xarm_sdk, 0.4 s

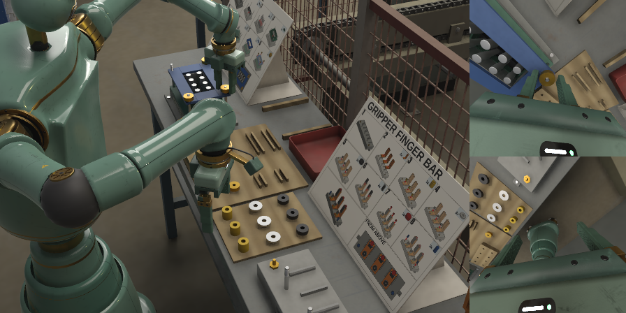R 471 -246 219, -1 -1 -100, -17 -98 1, 110. L 425 378 119, 0 0 -100, 86 -51 0, 37. Base. Camera 607 -1144 1041, -8 79 -61, 100 9 -2
right.set_servo_cartesian([471.5, -245.8, 219.4, 179.6, 0.3, -9.9])
right.set_gripper_position(850)
left.set_servo_cartesian([424.5, 378.1, 119.3, 179.7, 0.0, 59.3])
left.set_gripper_position(288)
base.move(0.0, 0.0, 0.0)

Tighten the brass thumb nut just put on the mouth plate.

right.set_servo_cartesian([471.5, -245.5, 219.6, 179.7, 0.2, -9.9])
left.set_servo_cartesian([424.3, 378.6, 118.3, 179.2, -0.1, 47.5])
left.set_gripper_position(157)
